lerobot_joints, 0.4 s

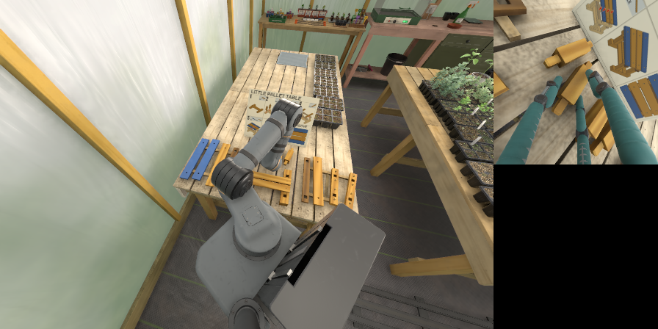R joints 17 69 68 131 126 73 -123, 379 -436 30, 52 -52 -68, 47 -49 73, 58. Torso joints 787. Base. Camera -9 117 833, 41 -42 -81, -72 -70 0
{"j1.pos": 17.0, "j2.pos": 69.4, "j3.pos": 67.8, "j4.pos": 130.7, "j5.pos": 126.3, "j6.pos": 72.8, "j7.pos": -123.2, "grip.pos": 45, "t1.pos": 787.1, "forward.pos": 0.0, "left.pos": 0.0, "turn_left.pos": 0.0}

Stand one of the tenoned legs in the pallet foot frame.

{"j1.pos": 17.0, "j2.pos": 69.4, "j3.pos": 67.7, "j4.pos": 130.8, "j5.pos": 126.4, "j6.pos": 72.7, "j7.pos": -123.2, "grip.pos": 23, "t1.pos": 787.1, "forward.pos": -0.2, "left.pos": -0.1, "turn_left.pos": 0.0}
